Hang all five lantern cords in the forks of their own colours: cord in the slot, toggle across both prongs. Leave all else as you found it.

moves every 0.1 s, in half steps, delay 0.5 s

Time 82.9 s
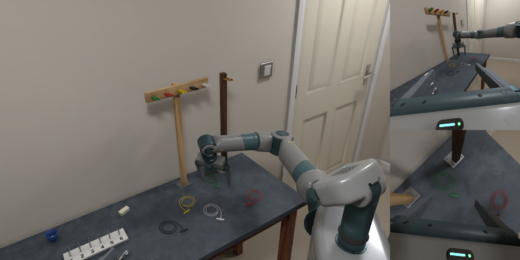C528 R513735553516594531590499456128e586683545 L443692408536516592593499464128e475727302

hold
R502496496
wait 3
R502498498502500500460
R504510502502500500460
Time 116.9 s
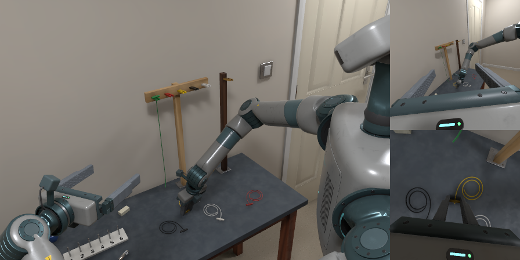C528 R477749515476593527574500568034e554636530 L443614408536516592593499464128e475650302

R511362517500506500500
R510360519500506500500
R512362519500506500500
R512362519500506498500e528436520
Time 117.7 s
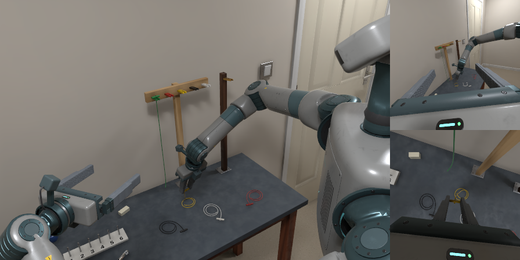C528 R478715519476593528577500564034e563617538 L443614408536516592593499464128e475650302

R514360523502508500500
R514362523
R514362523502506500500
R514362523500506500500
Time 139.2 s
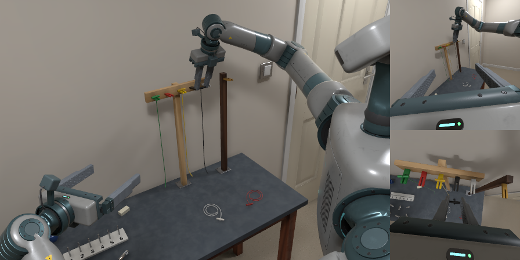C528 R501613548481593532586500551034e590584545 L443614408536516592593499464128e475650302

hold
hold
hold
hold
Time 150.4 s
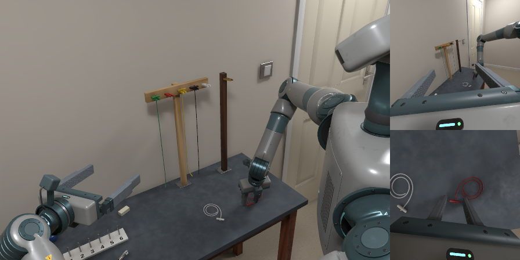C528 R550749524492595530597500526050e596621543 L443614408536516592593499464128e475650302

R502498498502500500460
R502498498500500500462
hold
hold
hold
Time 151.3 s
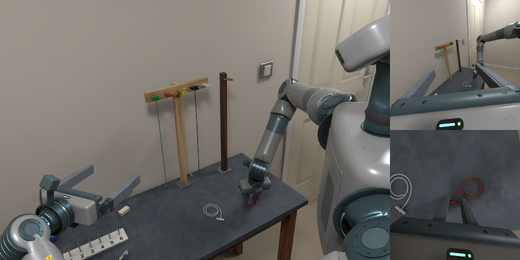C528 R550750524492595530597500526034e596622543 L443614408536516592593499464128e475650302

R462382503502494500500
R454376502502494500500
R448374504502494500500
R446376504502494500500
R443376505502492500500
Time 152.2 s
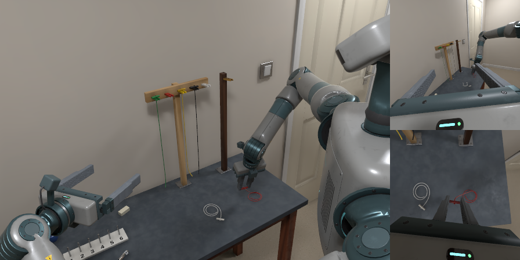C528 R541721525490595531595500531034e606609545 L443614408536516592593499464128e475650302

R435378505502494500500e465476505
R435380505502494500500e457474505
R435380505502494500500e453474504
R435382505502492500500e450476504
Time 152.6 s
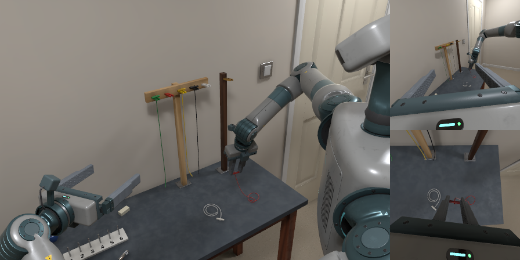C528 R531700526488594531594500535034e608605545 L443614408536516592593499464128e475650302

R431382506e444474499
R431382506502494500500e438466499
R429384506502494502500e434464497
R427384504504492502500e430462494
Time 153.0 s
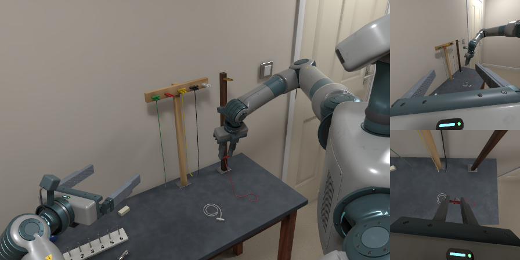C528 R520680527487594532592500538034e602601546 L443614408536516592593499464128e475650302

R427384504e426464492
R427386506502494500500
R425386506502494500500
R423388506502492500500
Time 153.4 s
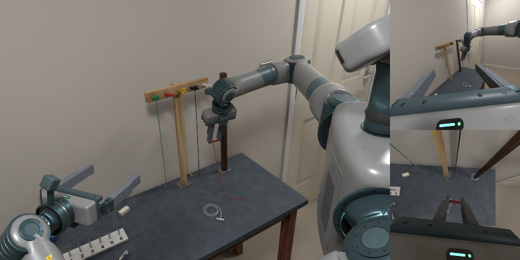C528 R509660529486594531591500542034e593596546 L443614408536516592593499464128e475650302

R423388506504492502500
R427392504
R431398504504494502500e430450474
R444418503
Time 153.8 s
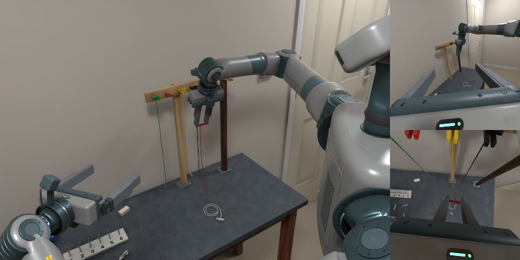C528 R496641530484593532589500545034e582589544 L443614408536516592593499464128e475650302

R460438503
R478464500502498502500
hold
hold
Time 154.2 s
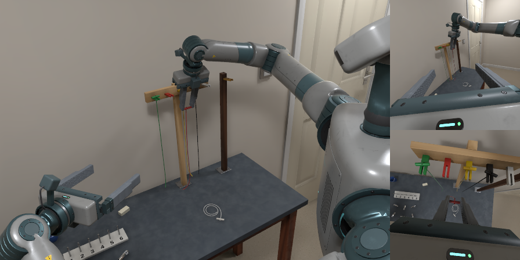C528 R483622532482593532587500549034e569582541 L443614408536516592593499464128e475650302

hold
hold
hold
hold
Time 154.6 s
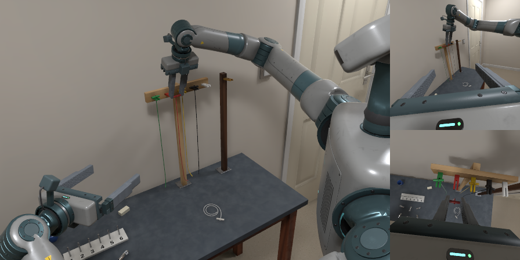C528 R475613532481593532586500550034e564577538 L443614408536516592593499464128e475650302

hold
R504498496
hold
hold
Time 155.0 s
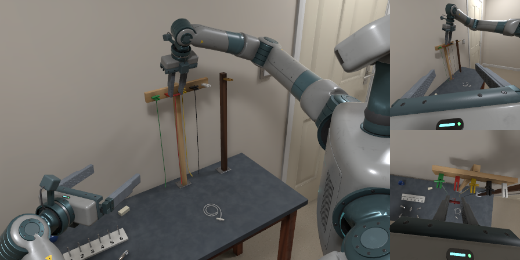C528 R475612532481593532586500551034e564577538 L443614408536516592593499464128e475650302

hold
hold
hold
hold
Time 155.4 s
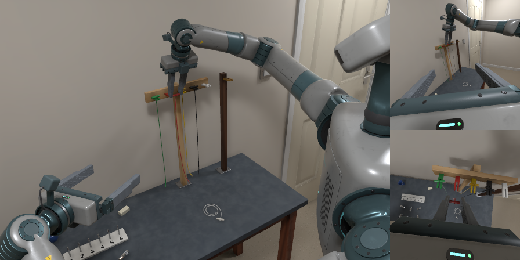C528 R475613532481593532586500551034e564577538 L443614408536516592593499464128e475650302

hold
hold
hold
hold
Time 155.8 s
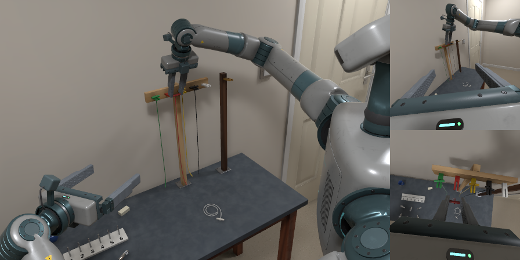C528 R476613532481593532586500551034e564578538 L443614408536516592593499464128e475650302

hold
hold
hold
hold
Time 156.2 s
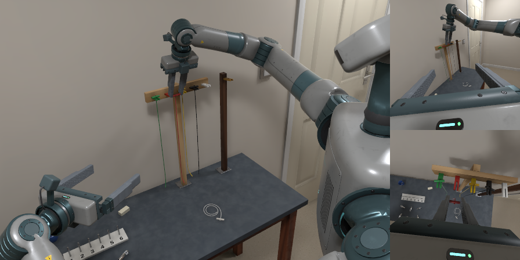C528 R476613532481593532586500551034e564578538 L443614408536516592593499464128e475650302

hold
hold
hold
hold
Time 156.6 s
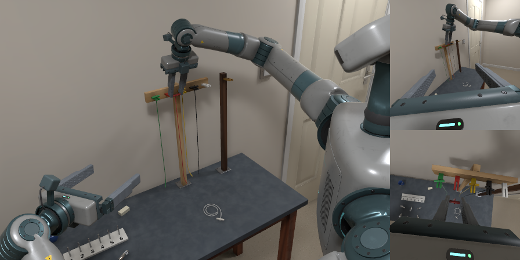C528 R476613532481593532586500551034e564577538 L443614408536516592593499464128e475650302

hold
hold
R493500511
R484502525
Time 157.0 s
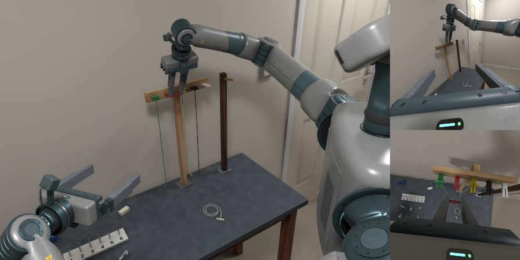C528 R476613532481593532586500551034e564577538 L443614408536516592593499464128e475650302

R479502534
R479502534
R481502533
R483502531
R484502529
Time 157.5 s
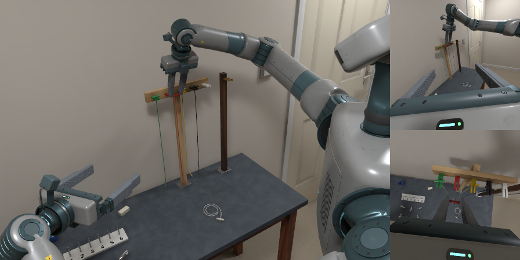C528 R475613533481593532586500551034e564578538 L443614408536516592593499464128e475650302

R484502529
R486506525
R490508519
hold
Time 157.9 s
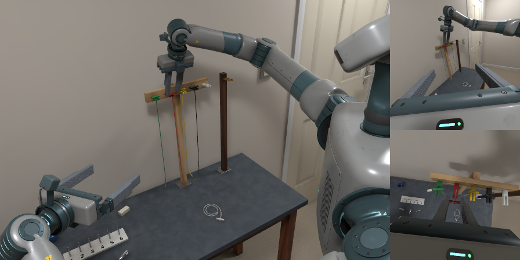C528 R471614540481593532586500551034e562578538 L443614408536516592593499464128e475650302

R500502502
hold
hold
hold
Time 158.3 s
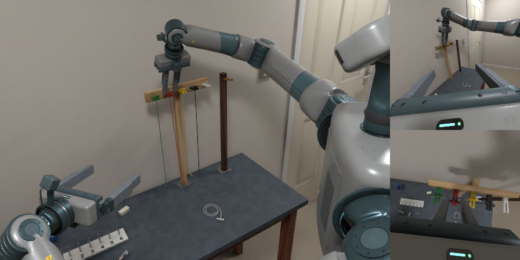C528 R468615545481593532586500551034e561579537 L443614408536516592593499464128e475650302

hold
hold
hold
hold
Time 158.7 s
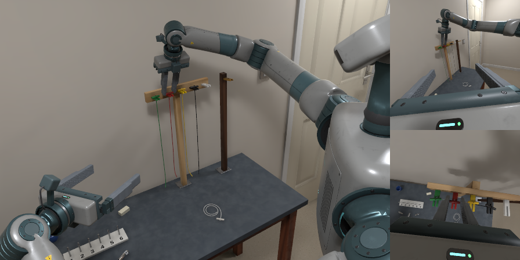C528 R467616546481593532586500551034e561579537 L443614408536516592593499464128e475650302

hold
hold
hold
hold
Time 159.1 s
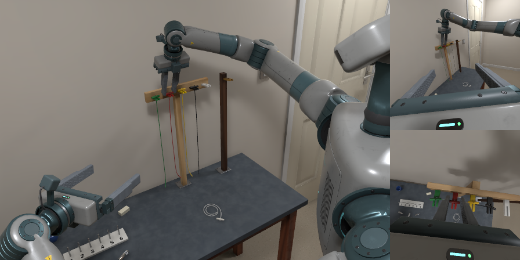C528 R467616546481593532586500551034e561579537 L443614408536516592593499464128e475650302

hold
hold
hold
hold
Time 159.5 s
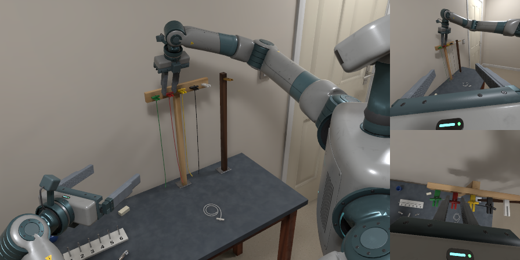C528 R467616546481593532586500551034e561579537 L443614408536516592593499464128e475650302

hold
R502496496500500500516
hold
hold
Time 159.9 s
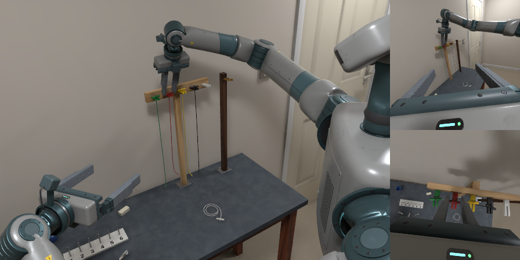C528 R467616546481593532586500551034e561579537 L443614408536516592593499464128e475650302

hold
hold
R509488485
R519478469
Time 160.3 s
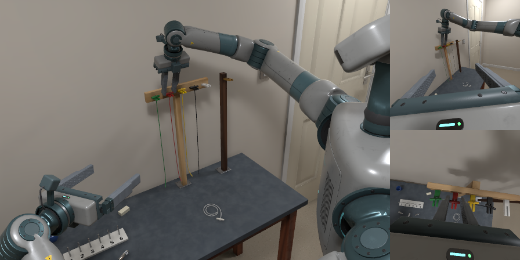C528 R467616546481593532586500551048e561579537 L443614408536516592593499464128e475650302

R533478444
R544486425
R546494424
R539498435
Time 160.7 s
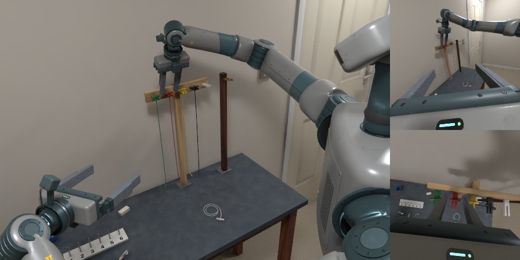C528 R467616546481593532586500551050e561579537 L443614408536516592593499464128e475650302

R526498458
hold
R505498492
hold
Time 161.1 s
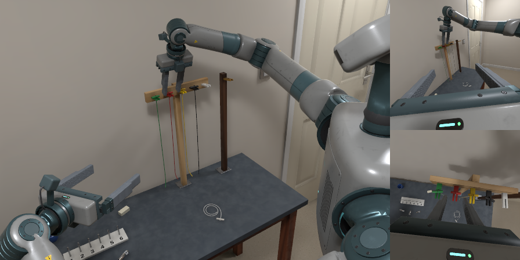C528 R473613537480593532586500551050e564578538 L443614408536516592593499464128e475650302

hold
hold
hold
hold
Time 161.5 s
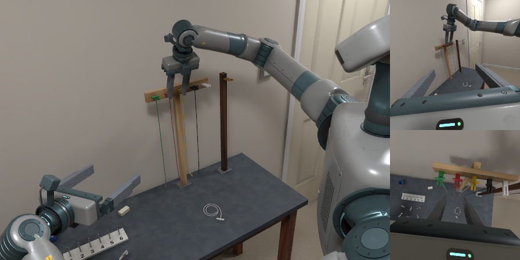C528 R477613530481593533586500551050e565578539 L443614408536516592593499464128e475650302

hold
hold
hold
hold
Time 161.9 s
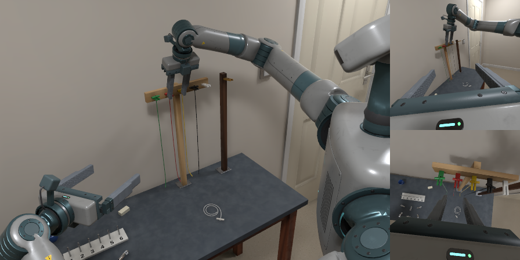C528 R477613530481593532586500551050e564578539 L443614408536516592593499464128e475650302

hold
hold
hold
hold
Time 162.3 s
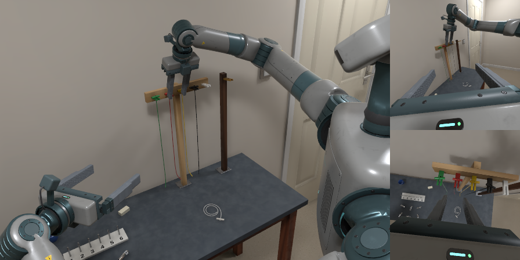C528 R477613530481593532586500551050e564578539 L443614408536516592593499464128e475650302

hold
hold
hold
hold
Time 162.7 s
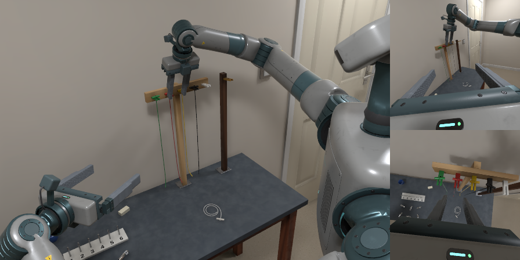C528 R477613530481593532586500551050e564578539 L443614408536516592593499464128e475650302

hold
R509516493500504500500
R515540485500508500500e502510502
R524572478500514500500
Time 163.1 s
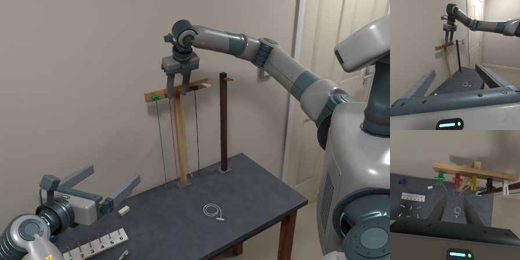C528 R477613530481593532586500551050e564578539 L443614408536516592593499464128e475650302

R532594473498516500500
R537610469498520500500
R541620467498522498500
R541624465498522500500
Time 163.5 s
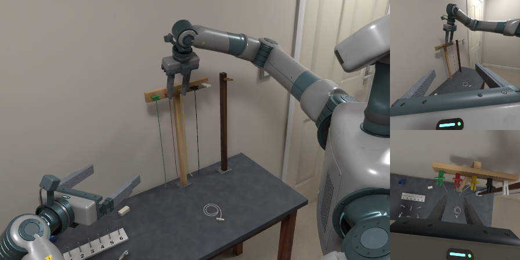C528 R477614530481593532587500550050e565579539 L443614408536516592593499464128e475650302

R539622465498522500500e500542504
R541622465498522500500e502538504
R541622465496522500500
R541624465496522500500
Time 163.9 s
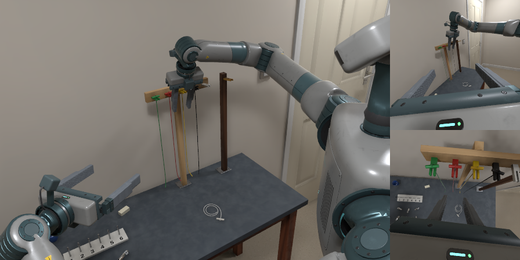C528 R482631526485593534591500541050e567586541 L443614408536516592593499464128e475650302

R541622465496522500500
R539622465498522500500
R541622465498522500500
R541622465498524500500e481548492
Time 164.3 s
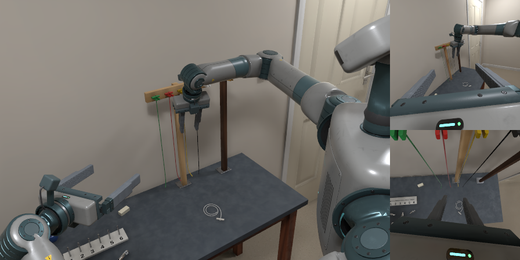C528 R488652521490593535596500528050e568593542 L443614408536516592593499464128e475650302

R541622465498524500500
R539622463498522500500
R541622463498522500500
R541622465498522500500
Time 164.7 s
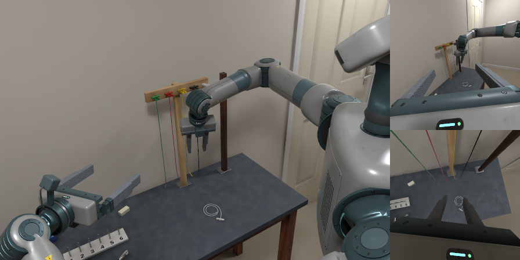C528 R495674515494594534599501515050e567602541 L443614408536516592593499464128e475650302

R539622465498522500500e477564482
R539622465498522500500e476562480
R539620465498522500500e478564478
R539616467498522500500e482562478
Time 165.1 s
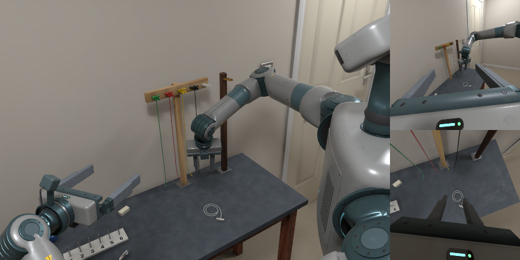C528 R502695509499594534600500501050e564611540 L443614408536516592593499464128e475650302

R537610469498520502500
R530588474498516502500
R524566480498512502500
R513536489
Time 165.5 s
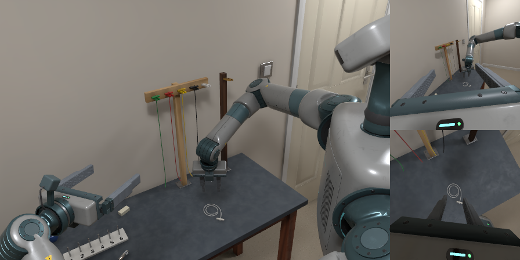C528 R508716504504594533599500488050e561622537 L443614408536516592593499464128e475650302

R507516493500502500500
R502502496
hold
hold
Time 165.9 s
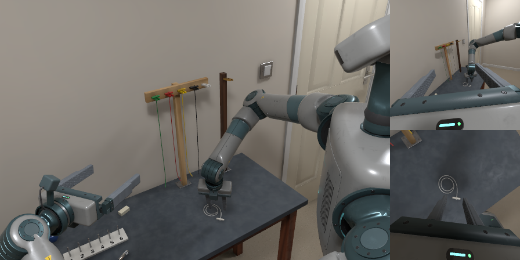C528 R514735499508595531597500477050e559632533 L443614408536516592593499464128e475650302

hold
hold
hold
R500496500
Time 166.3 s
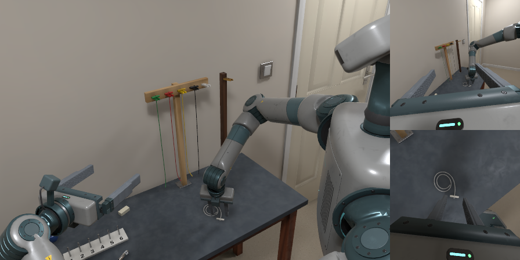C528 R515738498508595531597500475050e559633533 L443614408536516592593499464128e475650302

hold
hold
R502498500
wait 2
R504514504
R503530508
R505544512500502500500
R505548514
R507546515e497518492
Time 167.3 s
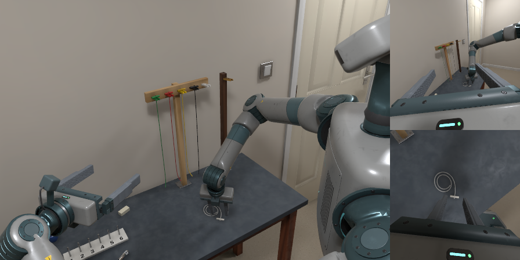C528 R515738498508595531597500475050e559633533 L443614408536516592593499464128e475650302

R505540514e495512494
R503524508e494508496
R502510504
hold
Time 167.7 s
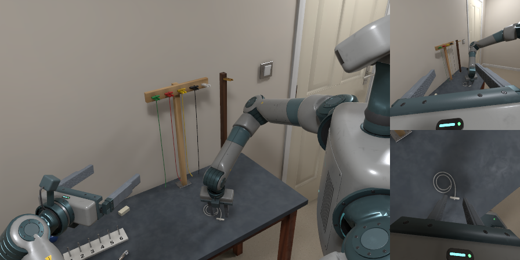C528 R515743500509595531597499474050e560636532 L443614408536516592593499464128e475650302

hold
R502500498500500500460
R502500498500500500460
R502500498500500500460
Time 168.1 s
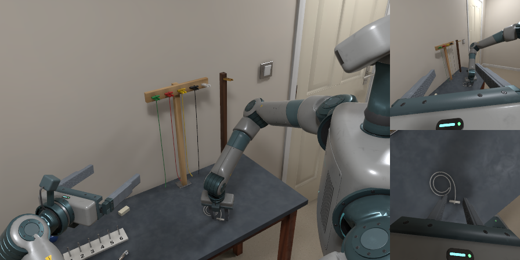C528 R515749502509595531597499474050e559637531 L443614408536516592593499464128e475650302

R504500498500500500490
R504500498500500500490
R504500498500500500490
hold
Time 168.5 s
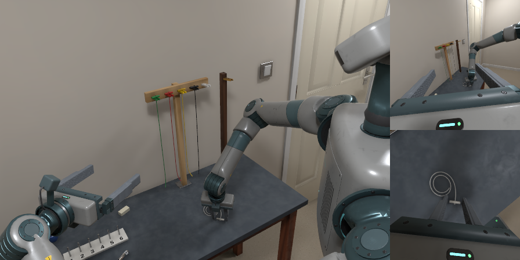C528 R515750502508595531597500474034e559637531 L443614408536516592593499464128e475650302

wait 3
R502478500500496500500
R502454502502494500500
R499418510502488500500
R501394518502484500500
R500376528502480500500e531426533
R499370534502480500500
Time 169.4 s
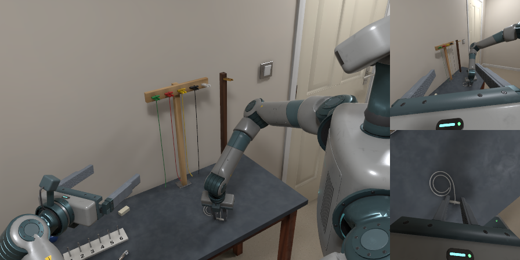C528 R516750502508595531597500474034e560637532 L443614408536516592593499464128e475650302

R499368538502480498500
R499370540502480498500
R501370542502480498500
R500370544502480500500e556434523
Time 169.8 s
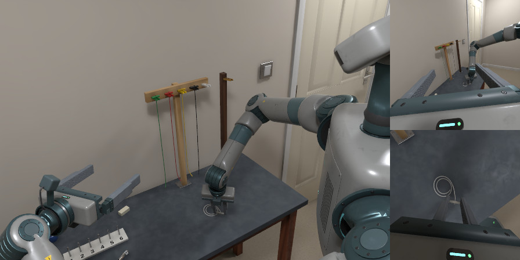C528 R515736504505595532598501482034e565628537 L443614408536516592593499464128e475650302

R500370544502480500500e555436519
R500370544502478500500e555438515
R500370546502478498500
R500370546502480498500
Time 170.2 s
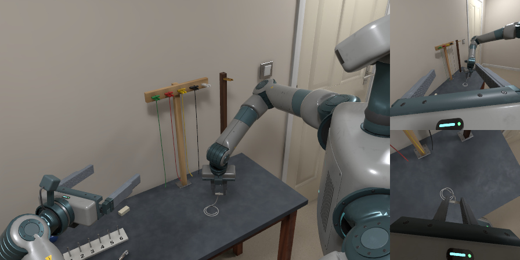C528 R515714511502594533600501494034e574616542 L443614408536516592593499464128e475650302

R500372548502480500500
R500372548502480500500
R502374550502480500500
R502374552502480500500
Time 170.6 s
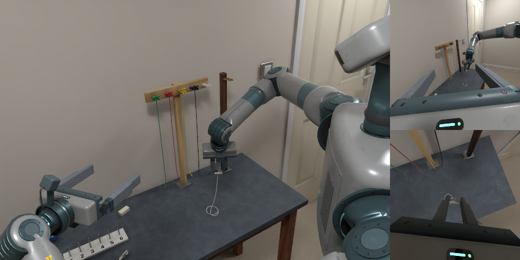C528 R515692519497594534600501506034e585605545 L443614408536516592593499464128e475650302

R502374552502480500500
R500374552502478500500
R500374554504478500500
R499376556504480500500
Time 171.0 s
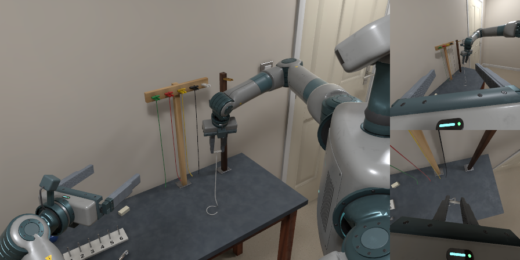C528 R515670528493594534598501519034e595599546 L443614408536516592593499464128e475650302

R501376556504480500500
R501378556502480500500
R501380556502480500500e494474498
R502388552502482500500e488474499
